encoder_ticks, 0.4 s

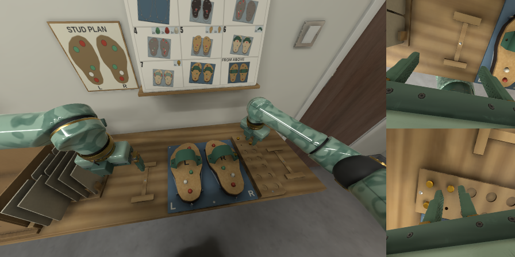R joints 70 34 -59 82 92 -123 -43, 593 -279 46, 14 -21 -97, -84 -55 0, 28. L joints 109 59 -100 137 -128 101 56, 386 222 139, 14 1 -99, 15 -99 1, 110. Torso joints 274. Base. Head 0 43. Camera 176 0 507, 74 0 -68, 0 -100 0
2843,2440,1374,2986,3091,648,1557,28,3293,2718,909,3612,592,3199,2684,110,274,0,0,2048,2048,2532

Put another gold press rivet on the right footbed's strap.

2829,2435,1373,2975,3064,673,1539,28,3293,2718,908,3612,592,3199,2684,110,274,0,0,2048,2046,2532
